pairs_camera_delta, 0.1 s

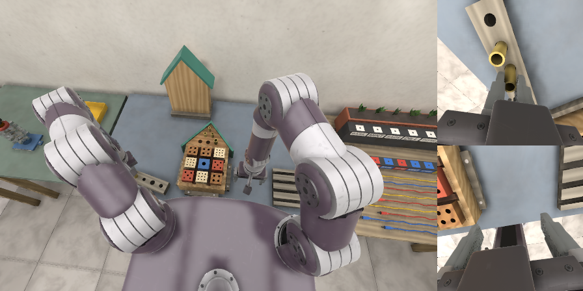R 121 140 820, 0 49 87, 99 10 -5, 94. L -395 121 909, -1 50 87, 78 -54 31, 19. Base. Camera 1761, 0 -49 -87

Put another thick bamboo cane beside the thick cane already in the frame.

R: position x=+0 y=+0 z=+0 | L: position x=+0 y=-5 z=-8 grip=-18 | base forward=+0 left=+0 turn_left=+0.0
